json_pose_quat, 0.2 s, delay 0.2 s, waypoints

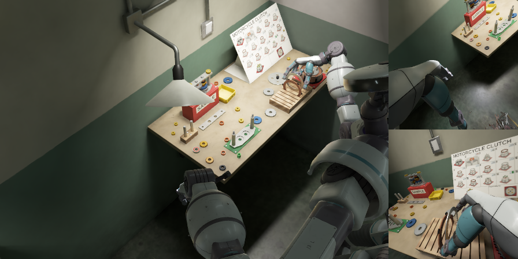R 650 -500 95, 0 71 -71, 100 0 0, 72, tips 21 -7 153, 21 116 155, 9 55 82. L 443 450 234, -25 4 -97, -95 17 25, 119, tips 22 14 152, 30 -130 154, 6 -130 154. Base. Camera -99 938 1428, 50 -46 -73, -73 -69 -6
{"right": {"position": [0.650, -0.500, 0.095], "rotation": [0.272, -0.654, -0.652, -0.270], "gripper": 0.072, "thumb": [0.021, -0.007, 0.153], "index": [0.021, 0.116, 0.155], "middle": [0.009, 0.055, 0.082]}, "left": {"position": [0.443, 0.450, 0.234], "rotation": [0.081, 0.636, -0.761, -0.097], "gripper": 0.119, "thumb": [0.022, 0.014, 0.152], "index": [0.030, -0.130, 0.154], "middle": [0.006, -0.130, 0.154]}, "base": [0.000, 0.000, 0.000]}

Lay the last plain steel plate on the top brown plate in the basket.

{"right": {"position": [0.650, -0.509, 0.118], "rotation": [0.233, -0.654, -0.677, -0.243], "gripper": 0.057, "thumb": [0.021, 0.000, 0.155], "index": [0.021, 0.110, 0.155]}, "left": {"rotation": [0.085, 0.636, -0.761, -0.099]}}
